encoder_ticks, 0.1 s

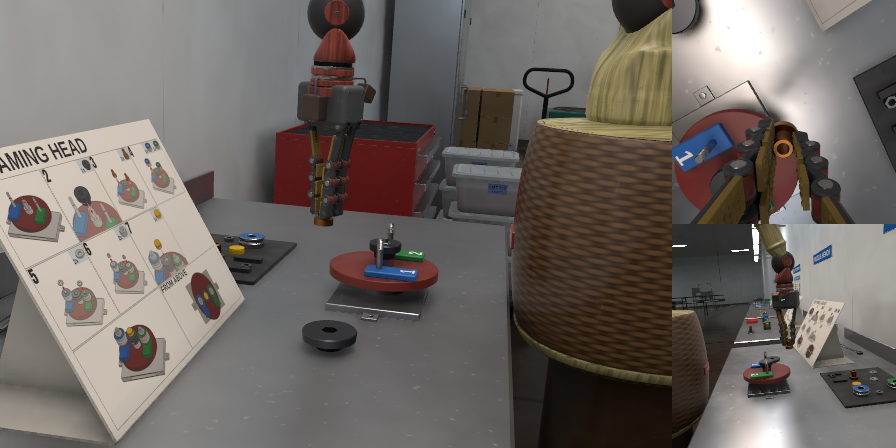R joints -12 15 38 104 -1 22 -50, 489 99 149, 1 -1 -100, 89 -45 2, 15. Torso joints 407. Camera 264 1150 373, 19 -95 -23, -98 -20 5
1908,2223,2478,3234,2035,2293,1481,15,407

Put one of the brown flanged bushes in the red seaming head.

1881,2166,2495,3304,2037,2270,1490,8,407
